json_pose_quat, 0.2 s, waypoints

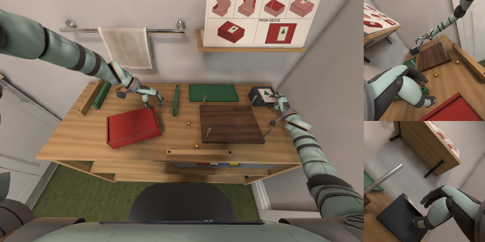R 610 -515 81, 79 1 -61, 61 1 79, 33, tips 13 16 104, 18 62 105, 3 62 105. L 489 124 162, -22 -13 -97, -36 93 -4, 34, tips 12 -16 105, 18 -63 105, 3 -63 106. Base. Head 0 50. Camera 111 -1 584, 58 0 -82, 0 -100 0
{"right": {"position": [0.610, -0.515, 0.081], "rotation": [0.310, 0.628, 0.641, 0.313], "gripper": 0.033, "thumb": [0.013, 0.016, 0.104], "index": [0.018, 0.062, 0.105], "middle": [0.003, 0.062, 0.105]}, "left": {"position": [0.489, 0.124, 0.162], "rotation": [0.124, 0.179, -0.975, 0.045], "gripper": 0.034, "thumb": [0.012, -0.016, 0.105], "index": [0.018, -0.063, 0.105], "middle": [0.003, -0.063, 0.106]}, "base": [0.000, 0.000, 0.000], "head": [0.002, 0.874]}

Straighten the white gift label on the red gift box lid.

{"right": {"gripper": 0.023, "thumb": [0.013, 0.021, 0.104], "index": [0.018, 0.056, 0.105], "middle": [0.003, 0.057, 0.105]}, "left": {"rotation": [0.124, 0.179, -0.975, 0.046]}}
